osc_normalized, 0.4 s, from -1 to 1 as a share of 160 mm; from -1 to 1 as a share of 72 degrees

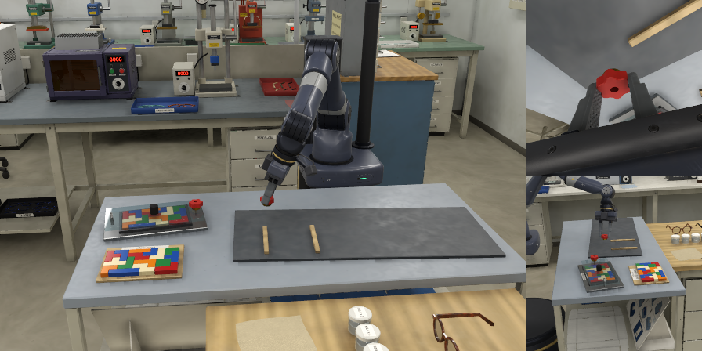R 564 -299 93, -14 -33 -94, 93 -36 -1, 34. Base. Camera 1916 -459 716, -92 10 -38, 11 99 0

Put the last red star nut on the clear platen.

[-0.170, -0.563, 0.001, -0.001, -0.002, 0.485, 0.49, 0.000, 0.000, 0.000]
